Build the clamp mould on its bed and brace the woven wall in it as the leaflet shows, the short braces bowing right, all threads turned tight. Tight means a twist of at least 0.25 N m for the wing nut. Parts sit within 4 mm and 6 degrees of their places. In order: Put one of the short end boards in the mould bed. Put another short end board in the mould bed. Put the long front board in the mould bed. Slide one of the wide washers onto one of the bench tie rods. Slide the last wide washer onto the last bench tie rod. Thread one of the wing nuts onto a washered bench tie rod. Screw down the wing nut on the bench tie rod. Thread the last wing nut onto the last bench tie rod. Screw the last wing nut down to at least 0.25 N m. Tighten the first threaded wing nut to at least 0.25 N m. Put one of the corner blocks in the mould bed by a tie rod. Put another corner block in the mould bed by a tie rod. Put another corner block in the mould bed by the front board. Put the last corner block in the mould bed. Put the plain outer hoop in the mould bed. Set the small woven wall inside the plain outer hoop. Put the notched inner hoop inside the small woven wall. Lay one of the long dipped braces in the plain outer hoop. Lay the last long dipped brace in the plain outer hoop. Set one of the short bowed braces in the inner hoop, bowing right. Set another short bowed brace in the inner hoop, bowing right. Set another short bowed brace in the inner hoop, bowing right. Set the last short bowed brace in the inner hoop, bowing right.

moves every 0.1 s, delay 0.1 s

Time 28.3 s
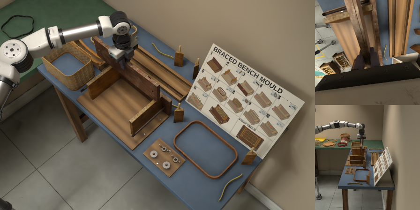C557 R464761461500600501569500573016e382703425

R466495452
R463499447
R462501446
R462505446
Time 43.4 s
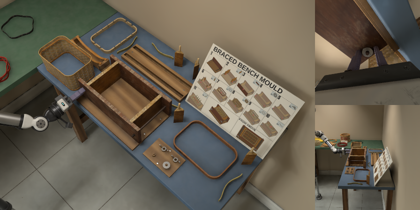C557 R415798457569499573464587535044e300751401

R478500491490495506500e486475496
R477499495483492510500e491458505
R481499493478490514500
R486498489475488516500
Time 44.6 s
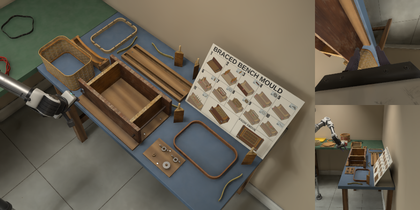C557 R410791433507584554431543441046e325700419

R544481456493486508500
R547482458498488503500e576502510
R549485460501490500500e575494502
R550486462502491497500e571494495
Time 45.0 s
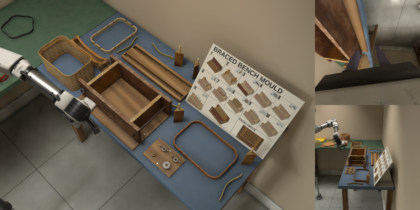C557 R428783415489588546441532426046e355703427

R552488463503492495500e568501490
R554491464502493494500e562506488
R555494465501493493500e558508485
R556497466499494492500e552510483
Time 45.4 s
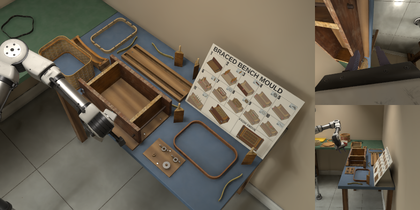C557 R451778400490587548452538421046e384702424

R556500466495494492500e546512482
R557504467492494492500
R558510468488494493500
R558516470485495494500
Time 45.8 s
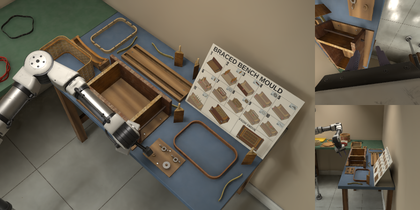C557 R475779386495591540464536414046e405708416

R556524474482495495500e530531482
R554531478481495495500e525538484
R548538485481495496500
R539542492482496497500
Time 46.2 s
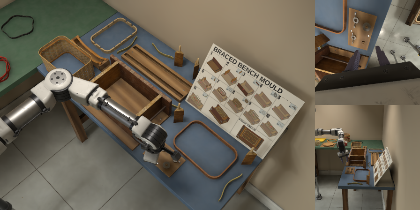C557 R498789375499599516473515405046e418721408

R525537498488497498500
R512527501494499499500
R504513502
R501504502
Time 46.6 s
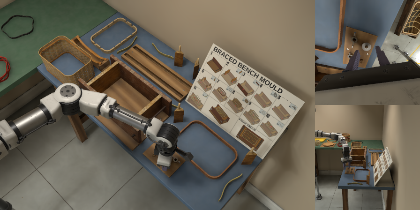C557 R507803374499600501477500403046e423735403

R500501501500500499500
hold
R500502501
R500509502
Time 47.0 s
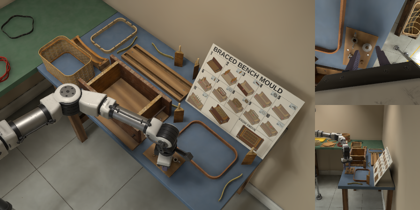C557 R507803374500600500477501403046e422735403

R500516502
R500517501
R500512501e499504499
R500506500e501499499
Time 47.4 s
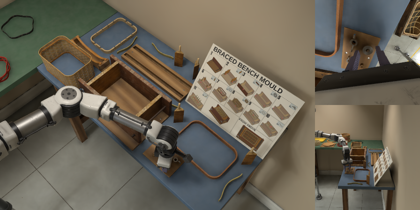C557 R507809375500600500477500403046e422738403

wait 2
R500500500500500500460
R500500500500500500460
R500500500500500500460
hold
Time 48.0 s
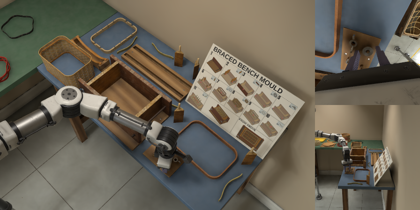C557 R507810375500600500477501403046e423738402

R500500500500500500462
hold
hold
hold
R500490500
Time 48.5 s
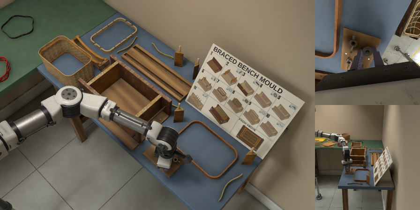C557 R507810375500600500477501403027e423738402

R500481500500500499500
R502477501502502497500
R505480502505505495500
R507483502510511490500
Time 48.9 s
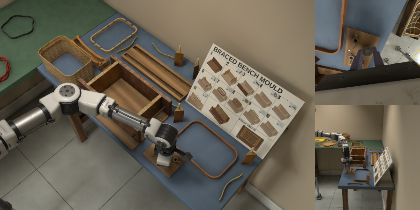C557 R508803375503600503475503403027e422735404

R508486503515516485500e489483512
R504487503519521480500e483481517
R500488503520524477500e476484521
R493491501519526476500e469491524
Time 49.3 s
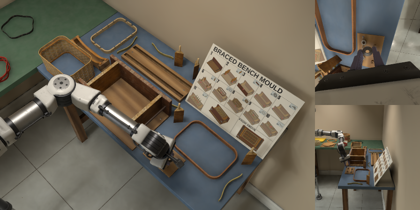C557 R510797376529593521456533417027e418729408

R487495500518527476500
R478499500517529478500
R469502500515529480500
R459506503514522481500e441515525
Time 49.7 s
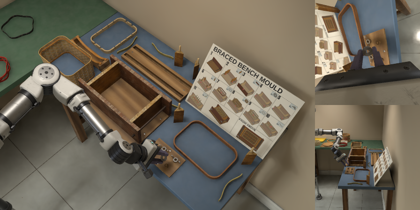C557 R503795376567571523445567451027e403727419

R452509508514513481500e439529518
R453509515516498480500e446547509
R458506522517484478500e463558497
R464502527519475478500
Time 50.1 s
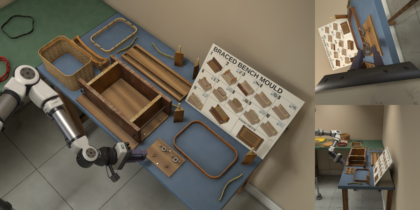C557 R484798380585545528462589473027e378738426

R470500531521472480500
R476498531520474483500
R482497529517478487500e502534484
R492497524511485492500e495527487
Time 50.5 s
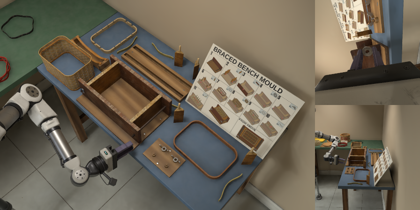C557 R471798392576510564494600492027e374759421

R501498519506492496500e495516492
R503499511503496498500
hold
hold
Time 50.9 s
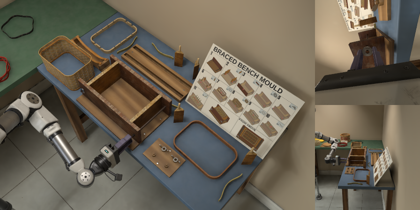C557 R471797398568499573501600500027e372767417

hold
R501500501
R503500502500501501500
R504500503
R504500504
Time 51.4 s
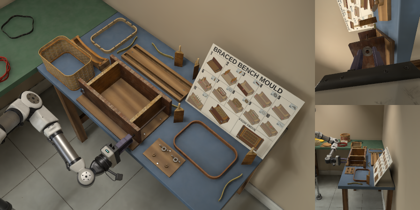C557 R472797399569500573500600500027e373767417

R503500504
R503500503
R503500503
R503500503
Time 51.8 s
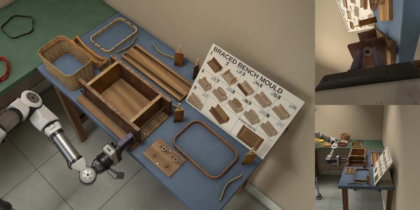C557 R473797400569500573500600500027e373766417

R503500503
R503501503
R503501503
hold
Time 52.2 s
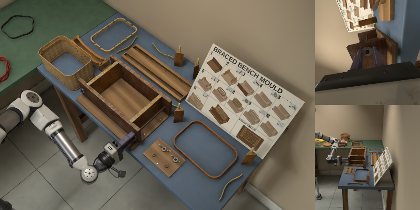C557 R474797402569500573500600500027e373766417

hold
hold
R500501500500500500511
hold
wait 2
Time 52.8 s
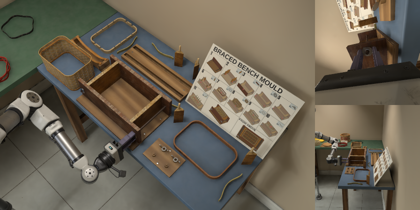C557 R474798402569499573500600501033e373766417

hold
hold
hold
hold
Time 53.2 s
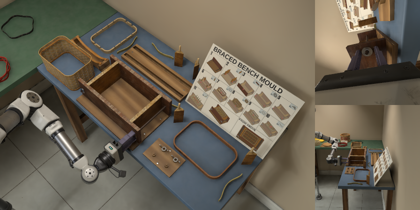C557 R475798402569500573500600500038e373766417

hold
R495499492499501500497
R492498482498502502500
R502494471495507507500
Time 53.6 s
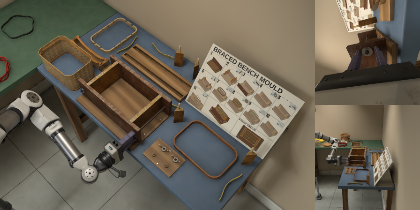C557 R474798401569500572500600500038e373766417

R518491466491512513500
R533491471486515520500e515478509
R541493479482516526500e519470510
R541497489480512529500e521474507
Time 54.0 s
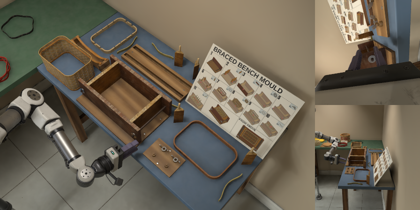C557 R480795389577522560481598489035e376762419

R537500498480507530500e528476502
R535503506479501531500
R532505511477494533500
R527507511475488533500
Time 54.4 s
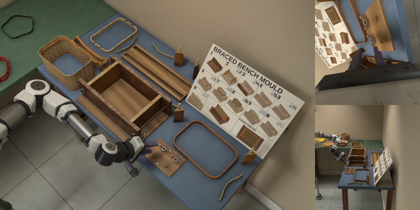C557 R496795388563567539442574467035e389751420

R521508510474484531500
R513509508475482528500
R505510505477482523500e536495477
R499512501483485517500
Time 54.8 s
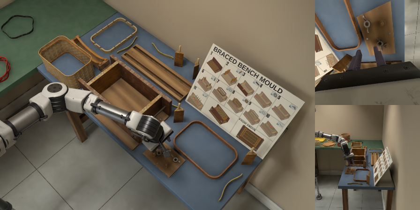C557 R506798392519597517429525434035e409746411

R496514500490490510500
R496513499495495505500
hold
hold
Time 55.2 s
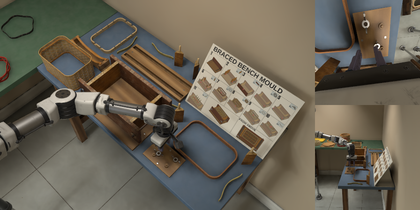C557 R505803392500600500439500421035e416747406

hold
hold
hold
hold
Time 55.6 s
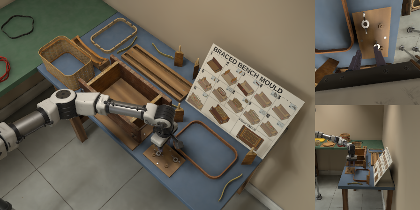C557 R505803392500600500439500421035e416747406

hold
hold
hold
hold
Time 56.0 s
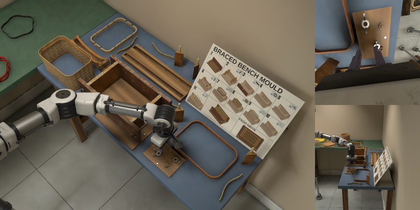C557 R505803392500600500439500421035e416747406

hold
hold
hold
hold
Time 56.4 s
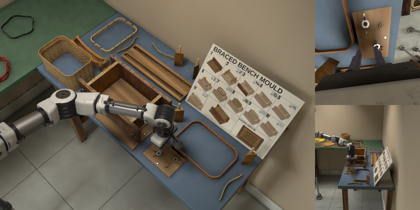C557 R505803392500600500439500421035e416747406

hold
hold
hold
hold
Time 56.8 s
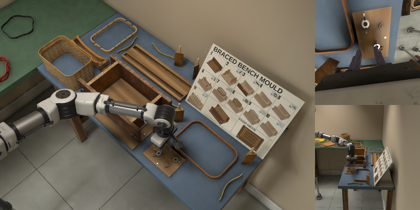C557 R505803392500600500439500421035e416747406

R508492492500502500500
R518485482500505500500
R526488473500507500500
R528497471500507500500
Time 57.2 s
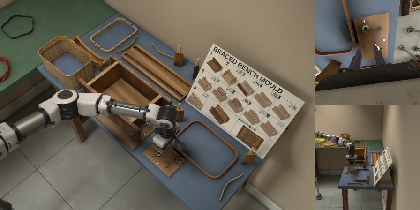C557 R510799388500600500435500424035e423744401

R520508480500505500500
R509515491e508502490
R502513498
hold
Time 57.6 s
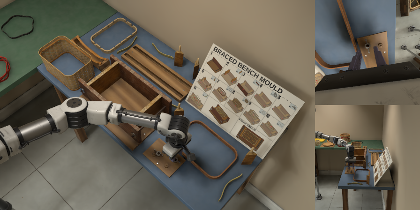C557 R517802381500600500431500428035e428744395

hold
hold
hold
hold
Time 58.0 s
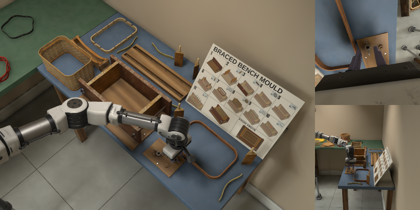C557 R517803380500600500431500428035e428744395

hold
hold
hold
hold
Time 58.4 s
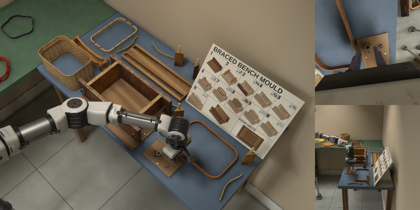C557 R517803381500600500431500428035e428744395

hold
hold
hold
hold
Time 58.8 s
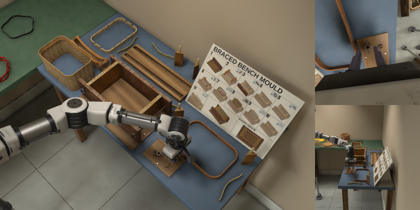C557 R517803381500600500431500428035e428744395

hold
hold
hold
hold
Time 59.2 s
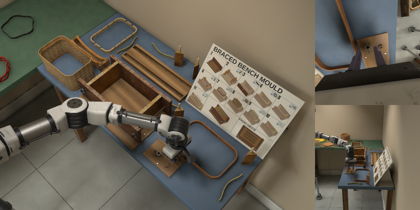C557 R517803381500600500431500428035e428744395

hold
hold
hold
hold
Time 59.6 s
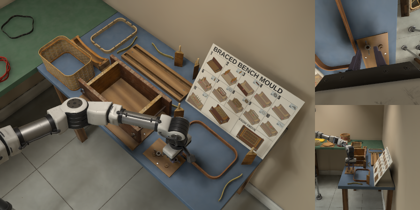C557 R517803381500600500431500428035e428744395

hold
hold
hold
hold
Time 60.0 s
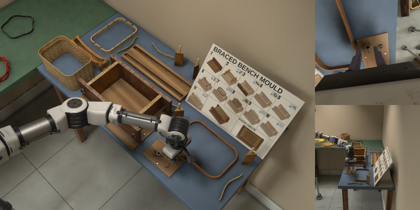C557 R517803381500600500431500428035e428744395

hold
hold
hold
hold
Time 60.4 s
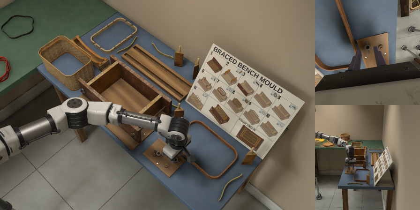C557 R517803381500600500431500428035e428744395

hold
hold
hold
hold
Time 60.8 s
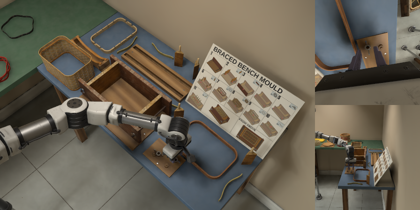C557 R517803381500600500431500428035e428744395

hold
hold
hold
hold
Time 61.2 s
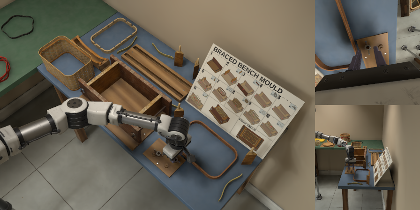C557 R517803381500600500431500428035e428744395

hold
hold
hold
R499510500500502500500
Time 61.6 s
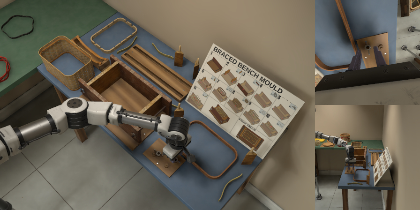C557 R517803381500600500431500428035e428744395

R499520500501503500500
R499522501
R500515501
R500508500
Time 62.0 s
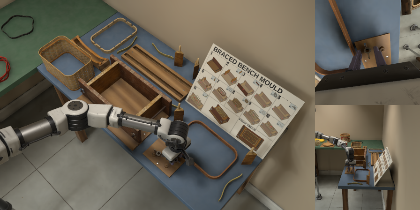C557 R517810381500600501429501430035e428748394

R500503500
hold
R500500500500500500465
hold
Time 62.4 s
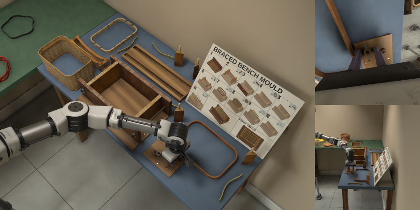C557 R516812381500600501429501430035e427748394

hold
hold
hold
hold
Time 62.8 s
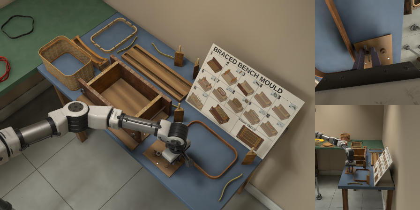C557 R517812381500600501429501430019e428748393

hold
hold
hold
hold
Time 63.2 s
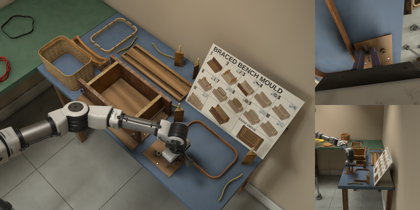C557 R517812381500600501429501430019e428748394

R500489500
R500478500500500499500
R501473500500497496500
R502475498501492491500e488493516
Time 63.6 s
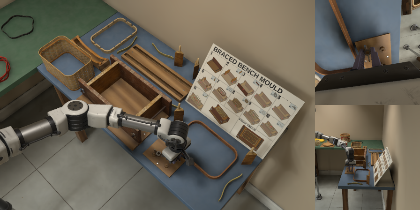C557 R517807381501600501429501430019e427746395

R498477497503485484500
R490480496505480478500
R479486496509477473500
R469492497514476471500
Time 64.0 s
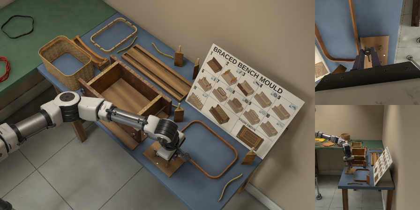C557 R515798380521597508446519418019e418747404

R459499499519478471500
R452503501524481470500e466520513
R448505505525485468500e466519510
R446506509524488465500e465518509
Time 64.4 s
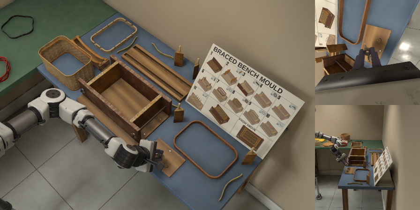C557 R499796379552574543489556418019e400756413

R448506515518490462500e461518508
R452505521512491460500e460518506
R461502527505492463500e456521502
R471499531501492468500e455523498
